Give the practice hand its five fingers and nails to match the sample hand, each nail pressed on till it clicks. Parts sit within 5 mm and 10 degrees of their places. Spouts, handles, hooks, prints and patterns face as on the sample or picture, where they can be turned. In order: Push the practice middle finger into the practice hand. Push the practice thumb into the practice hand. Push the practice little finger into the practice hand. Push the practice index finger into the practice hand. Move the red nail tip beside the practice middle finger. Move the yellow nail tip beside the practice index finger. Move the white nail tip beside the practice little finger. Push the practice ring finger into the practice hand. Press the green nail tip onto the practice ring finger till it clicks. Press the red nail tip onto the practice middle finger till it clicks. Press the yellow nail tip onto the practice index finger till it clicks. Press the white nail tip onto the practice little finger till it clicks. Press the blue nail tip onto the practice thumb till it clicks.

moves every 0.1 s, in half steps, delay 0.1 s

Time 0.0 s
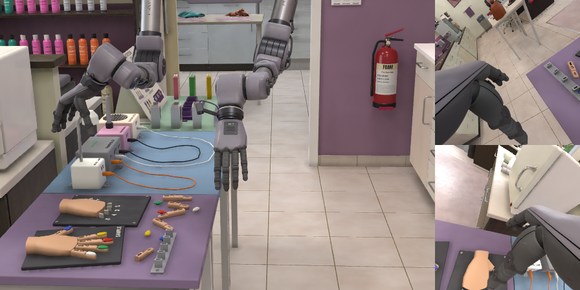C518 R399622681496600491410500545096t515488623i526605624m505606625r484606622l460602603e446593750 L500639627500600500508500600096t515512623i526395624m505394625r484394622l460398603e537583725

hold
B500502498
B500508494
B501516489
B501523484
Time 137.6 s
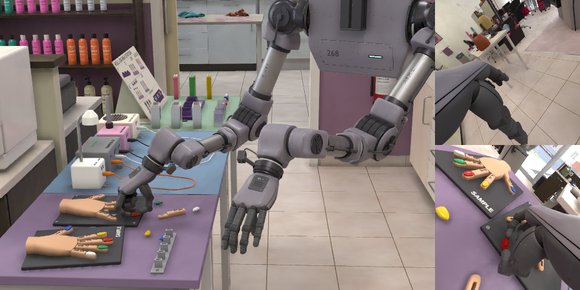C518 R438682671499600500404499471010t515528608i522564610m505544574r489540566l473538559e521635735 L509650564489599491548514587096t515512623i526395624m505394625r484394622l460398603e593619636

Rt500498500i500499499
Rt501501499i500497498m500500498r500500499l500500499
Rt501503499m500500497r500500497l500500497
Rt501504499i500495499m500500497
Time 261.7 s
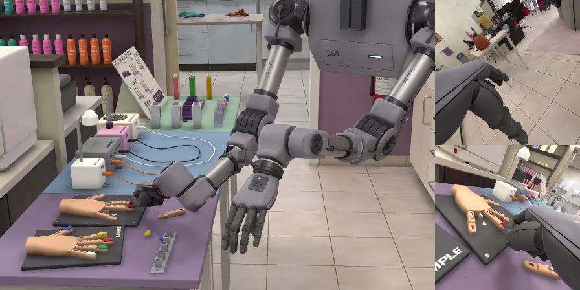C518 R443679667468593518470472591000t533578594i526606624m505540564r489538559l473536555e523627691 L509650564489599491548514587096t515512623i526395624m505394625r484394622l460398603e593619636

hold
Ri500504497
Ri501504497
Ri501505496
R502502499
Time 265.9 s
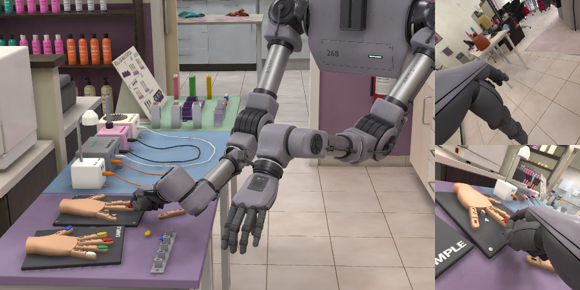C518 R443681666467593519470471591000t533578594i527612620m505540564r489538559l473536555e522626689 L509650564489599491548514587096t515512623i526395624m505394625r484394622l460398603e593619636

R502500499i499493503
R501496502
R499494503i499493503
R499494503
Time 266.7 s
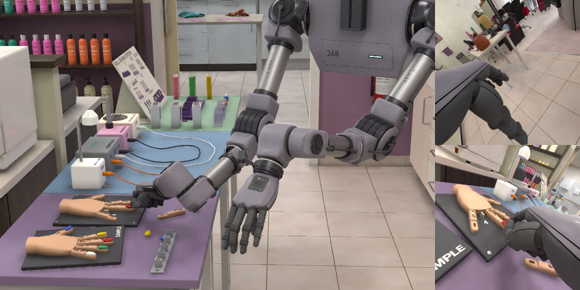C518 R443679666468593516469474591000t533578594i526604624m505540564r489538559l473536555e523627691 L509650564489599491548514587096t515512623i526395624m505394625r484394622l460398603e593619636

R500498500495498497500i501506498
R500498500493498498500i500504499
R501498502495500497500i500503499
R500496500495500497500
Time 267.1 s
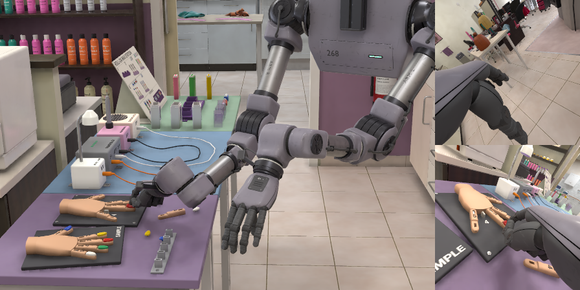C518 R443679666470595512468478592000t533578594i526609622m505540564r489538559l473536555e523628693 L509650564489599491548514587096t515512623i526395624m505394625r484394622l460398603e593619636

R499496498495498497500
R500498500496498499500
hold
hold
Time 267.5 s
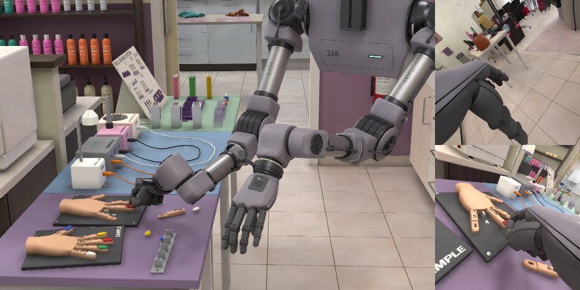C518 R443678666470595509467481592000t533578594i526610621m505540564r489538559l473536555e524629694 L509650564489599491548514587096t515512623i526395624m505394625r484394622l460398603e593619636

R500500500499500498500
hold
hold
R505494503
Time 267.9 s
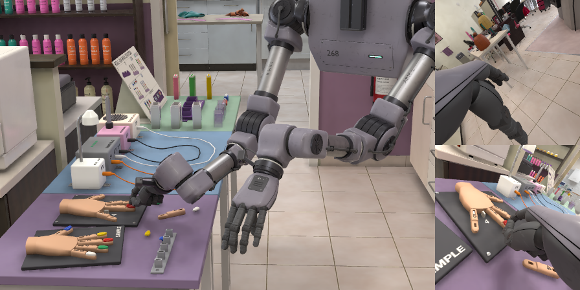C518 R443678666471595508467482592000t533578594i526610621m505540564r489538559l473536555e524629694 L509650564489599491548514587096t515512623i526395624m505394625r484394622l460398603e593619636

R511488507
R516490512
R519494513
hold
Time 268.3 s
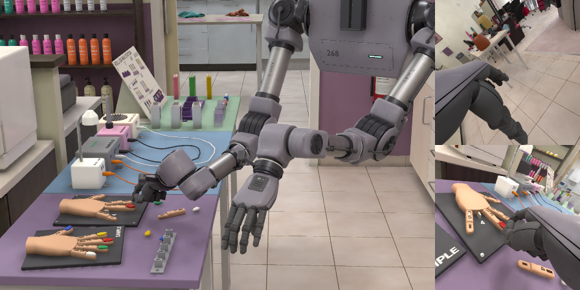C518 R446676668471595508467482592000t533578594i526610621m505540564r489538559l473536555e526631697 L509650564489599491548514587096t515512623i526395624m505394625r484394622l460398603e593619636

hold
hold
R500500500
hold
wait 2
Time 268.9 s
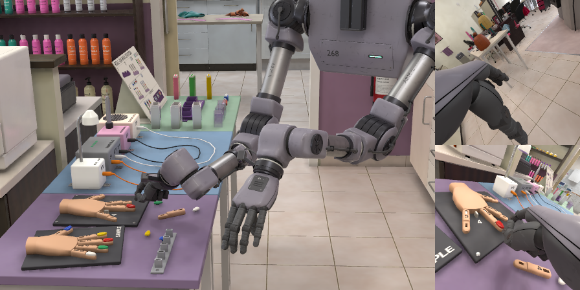C518 R446676668471595508467482592000t533578594i526610621m505540564r489538559l473536555e527631697 L509650564489599491548514587096t515512623i526395624m505394625r484394622l460398603e593619636

hold
R501480502496498489500
R501460502493498477500
R498452501492496475500
R498456501492496475500
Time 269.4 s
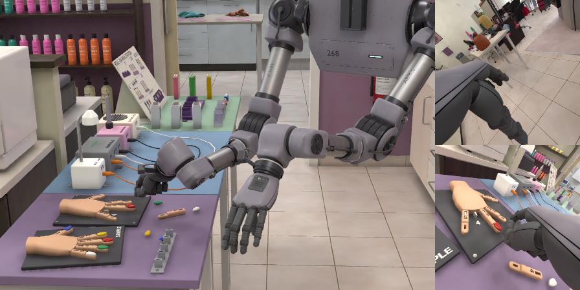C518 R447670668483599504463490592000t533578594i526610621m505540564r489538559l473536555e524631699 L509650564489599491548514587096t515512623i526395624m505394625r484394622l460398603e593619636

R500474500495498485500
hold
hold
hold
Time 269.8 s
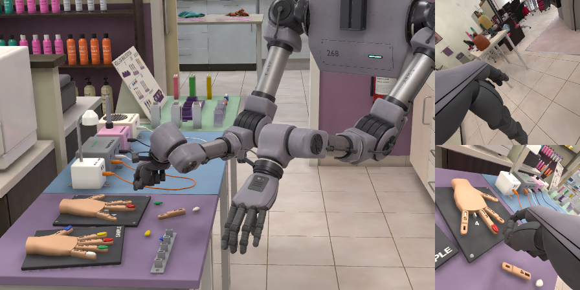C518 R447666668490599501462495592000t533578594i526610621m505540564r489538559l473536555e522630699 L509650564489599491548514587096t515512623i526395624m505394625r484394622l460398603e593619636

hold
hold
hold
R498500501
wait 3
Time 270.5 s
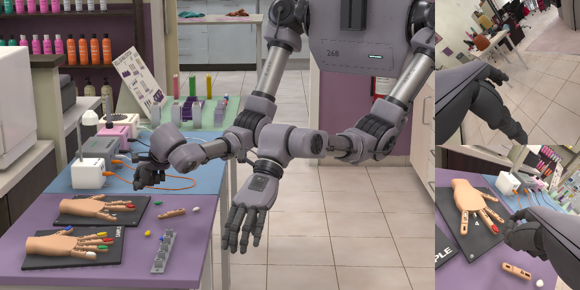C518 R447666668490599501462495592000t533578594i526610621m505540564r489538559l473536555e521630699 L509650564489599491548514587096t515512623i526395624m505394625r484394622l460398603e593619636

hold
Rt500493508m500500501
Rt497472525i500498502m500501503r500500501
Rt491443531i499496503m500502507r500501504l500501501
Rt487429522i499495503m500501507r500502506l500501503
Rt485438506m500501506r500502506l500501504
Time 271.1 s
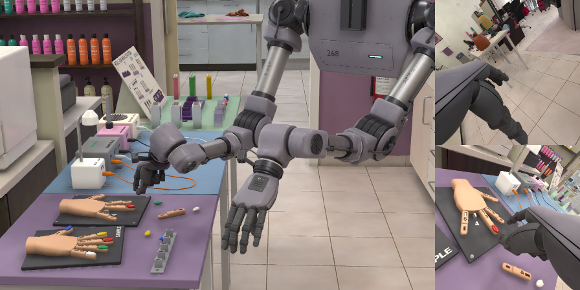C518 R447666668490599501462495592020t528539623i526608623m505541569r489538561l473536555e521630699 L509650564489599491548514587096t515512623i526395624m505394625r484394622l460398603e593619636

Rt490462497m500502504
Rt495482496l500501502
Rt498493498
Rt499503501i500498501
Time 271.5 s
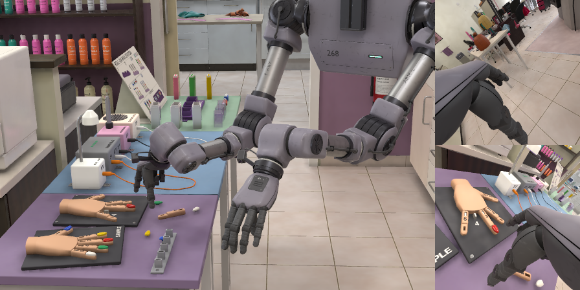C518 R447666668490599501462495592070t516489624i526605625m505543574r489540566l473537559e521630699 L509650564489599491548514587096t515512623i526395624m505394625r484394622l460398603e593619636

R499500503500492500500i499495501
R497500505500482500500
R496500508501474497500t500505500i499495500
R492498507501466497500i499495500
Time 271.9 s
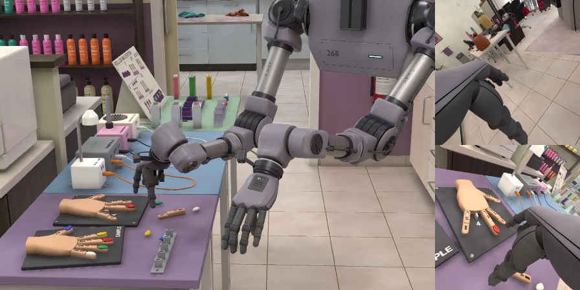C518 R447666669490600501454495588063t515493625i525600626m505543574r489540566l473538560e523631702 L509650564489599491548514587096t515512623i526395624m505394625r484394622l460398603e593619636

R492498507501462497500t500503500i500495500
R492498509502460499500t500504500i500495500
R492498509502460499500t500505500i500495500
R492500509502462499500i500495500
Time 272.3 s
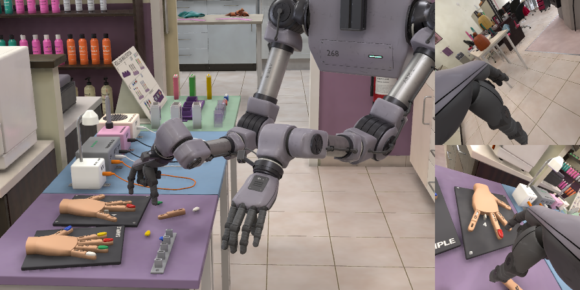C518 R445666670492600500430495571054t515499625i525593626m505543574r489540566l473538560e525634710 L509650564489599491548513587096t515512623i526395624m505394625r484394622l460398603e593619636

R492500507502462499500t500504500i500495500
R494498506501462497500t500504500i500495500
R492498509499460498500t500504500i500495500
R492498509500462500500t500504500i500495500
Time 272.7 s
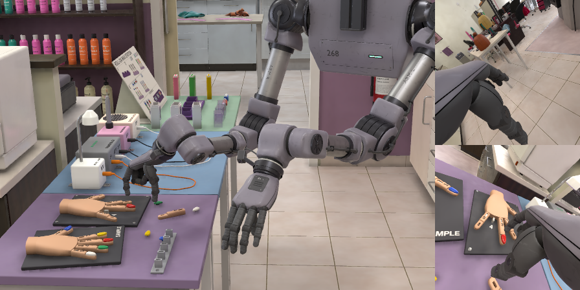C518 R443666672494600499412495548046t515504625i524587626m505543574r489540566l473538560e525636719 L509650564489599491548513587096t515512623i526395624m505394625r484394622l460398603e593619636

R492498509502462499500t500504500i500495500
R494498506502462499500t500504500i500495500
R491498505502460499500i500495500
R492500507502462499500t500503500i500495500
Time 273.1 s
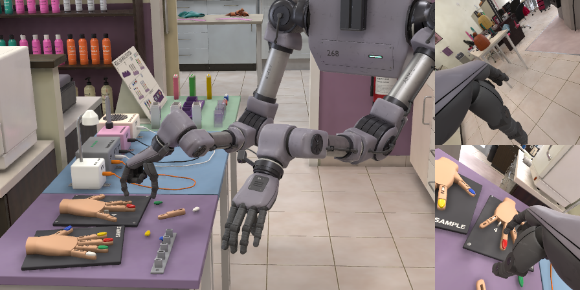C518 R442665674494600498402495520038t515508625i524580626m505543574r489540566l473538560e524636729 L509650564489599491548514587096t515512623i526395624m505394625r484394622l460398603e593619636

R492500509503462501500i500495500
R492498507503462501500t500503500i500495500
R492498507502460499500t500503500i500495500
R492498507502460499500t500504500i500495500
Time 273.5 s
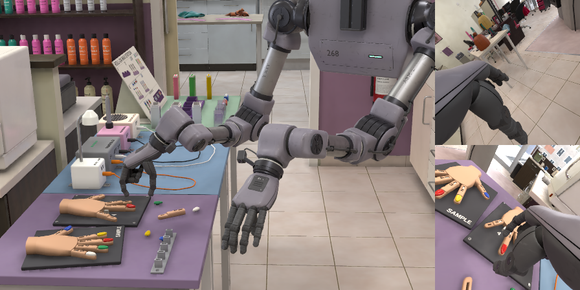C518 R440665675494600499401494491032t516511625i523574626m505543574r489540566l473538560e520634739 L509650564489599491548513587096t515512623i526395624m505394625r484394622l460398603e593619636

R492498507500462500500t499504500i499495500
R492498507500462500500t499505500i499495500
R492498507503460501500t500505500i500495500
R492498509503462501500t500505500i499495500
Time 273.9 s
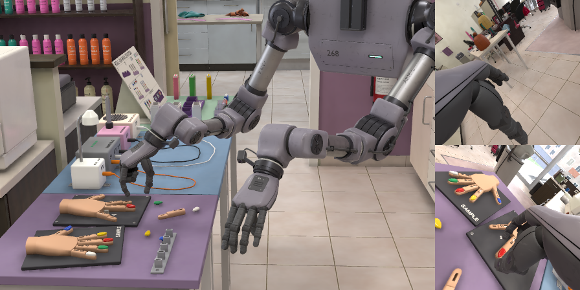C518 R438665677495600499408495462024t515516625i522568626m505543574r489540566l473538560e515629750 L509650564489599491548514587096t515512623i526395624m505394625r484394622l460398603e593619636

R494500506501462502500t500505500i499495500
R492498507501462502500t500505500i500495500
R492498507501460502500t500505500i499495500
R492498507501460502500t500506500i499494500
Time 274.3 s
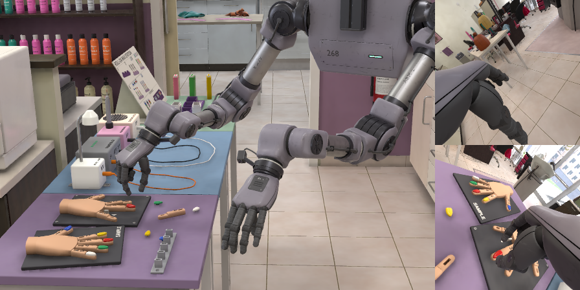C518 R437665678493600499423494436015t515522625i522561626m505543574r489540566l473538560e508622760 L509650564489599491548514587096t515512623i526395624m505394625r484394622l460398603e593619636

R494498506502462499500t500506500i499494500
R494498506502462499500t500506500
R493500504501466502500t500506500
R494504506501472502500t500505500
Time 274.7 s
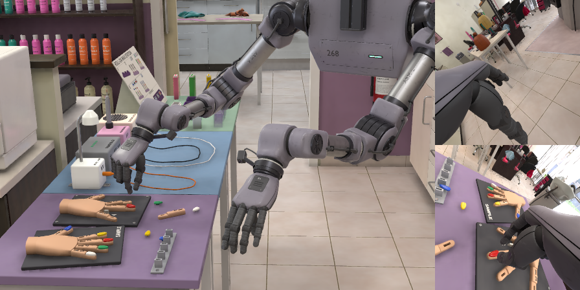C518 R435664679493600498445495417005t515529625i521555626m505543574r489540566l473538560e502615765 L509650564489599491548514587096t515512623i526395624m505394625r484394622l460398603e593619636

R497512503500480500500t500506500
R498518501500486500500t500506500
R500522500t500504499i500497499
R500522500t500502500i500500499
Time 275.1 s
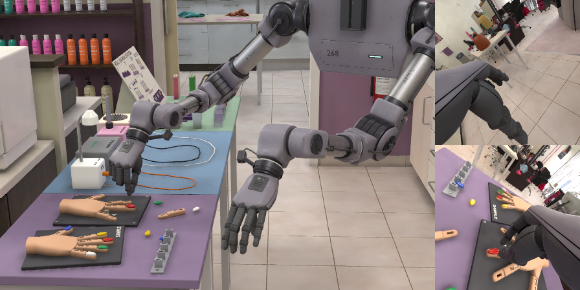C518 R434667680493600498457495410000t515536625i521555626m505543574r489540566l473538560e501614764 L509650564489599491548514587096t515512623i526395624m505394625r484394622l460398603e593619636

R500514500t500501500i500501500
R500504500
hold
hold
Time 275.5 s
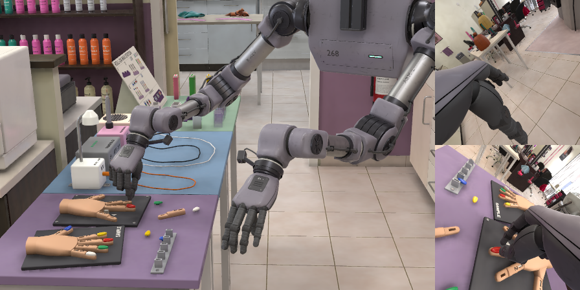C518 R434669680493600497457495410000t515538624i521555626m505543574r489540566l473538560e501615764 L509650564489599491548514587096t515512623i526395624m505394625r484394622l460398603e593619636

R500508500
R498516501
R498518501
R498514501
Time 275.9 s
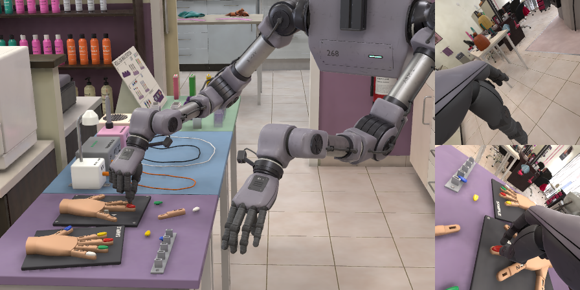C518 R434672680493600497457495410000t515538624i521555626m505543574r489540566l473538560e502617762 L509650564489599491548514587096t515512623i526395624m505394625r484394622l460398603e593619636

R500508500
R500504500
hold
hold
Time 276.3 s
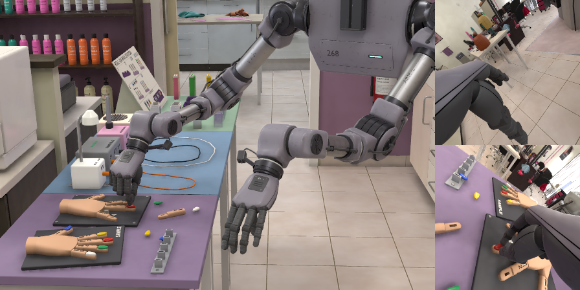C518 R434673680493600497457495410000t515538624i521555626m505543574r489540566l473538560e503618762 L509650564489599491548514587096t515512623i526395624m505394625r484394622l460398603e593619636

R500502500
R500504500500498500500
R500504500
R500504500
R502504499
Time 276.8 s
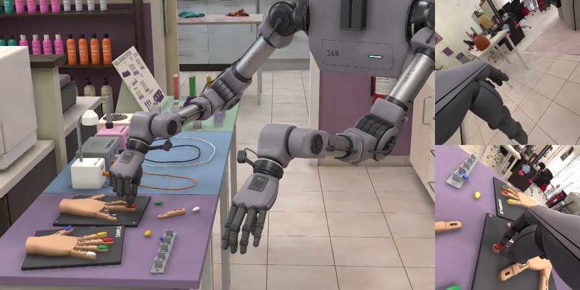C518 R434674680493600497458495410000t515538624i521555626m505543574r489540566l473538560e503618761 L509650564489599491548514587096t515512623i526395624m505394625r484394622l460398603e593619636

R500504500
R500504500
R500502500
hold
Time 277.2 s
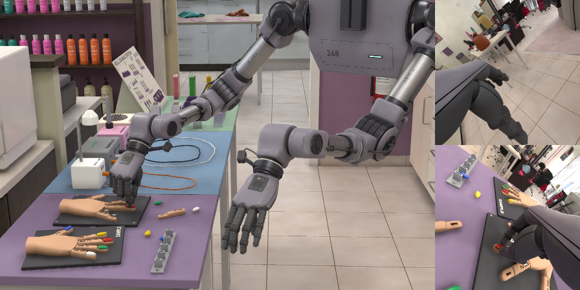C518 R434675680493600497458494410000t515538624i521555626m505543574r489540566l473538560e503618761 L509650564489599491548514587096t515512623i526395624m505394625r484394622l460398603e593619636

hold
R501502502
R503504501
R503504501
R503504503i500499500
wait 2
R502502499
R500500500
R500498500
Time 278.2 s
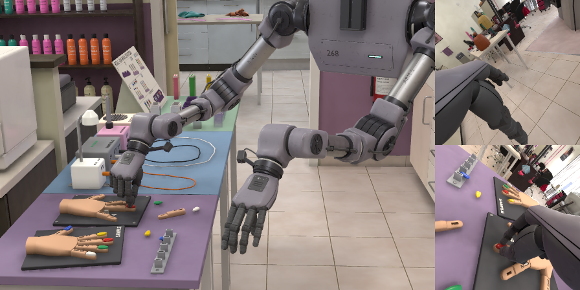C518 R434675680493600497458494410000t515538624i521555626m505543574r489540566l473538560e503618761 L509650564489599491548514587096t515512623i526395624m505394625r484394622l460398603e593619636

R500494500
R499486498
R499482498500504500500
R500486500500514500500
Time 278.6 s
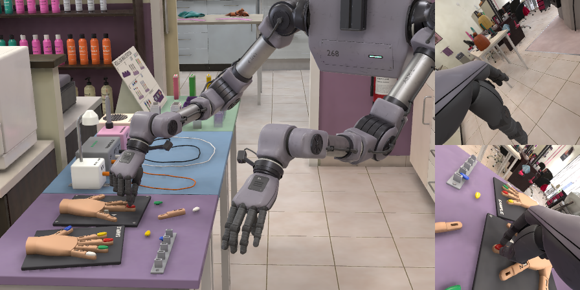C518 R434673680493600497457494410000t515538625i521555626m505543574r489540566l473538560e503617762 L509650564489599491548514587096t515512623i526395624m505394625r484394622l460398603e593619636

R500494500500524500500
R502500499499528498500
R502500499499528498500
R500500500500528500500
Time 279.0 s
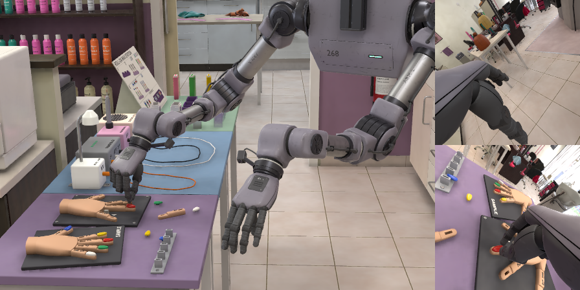C518 R434671680493600498442495419000t515538625i521555626m505543574r489540566l473538560e506620761 L509650564489599491548514587096t515512623i526395624m505394625r484394622l460398603e593619636

R500500500500530500500
R502500499499530498500
R500500500499530498500
R500500500500528500500
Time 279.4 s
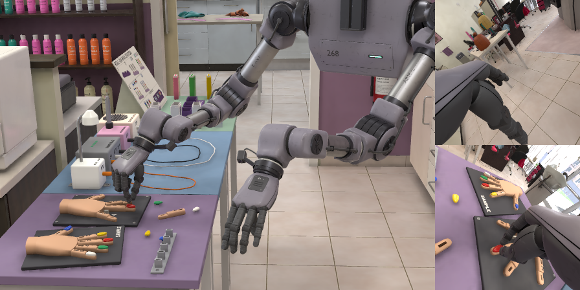C518 R434671680494600499425495434000t515538625i521555626m505543574r489540566l473538560e510624757 L509650564489599491548514587096t515512623i526395624m505394625r484394622l460398603e593619636

R500500500500528500500
R502500499500528500500
R502500499500528500500
R500500500497528499500
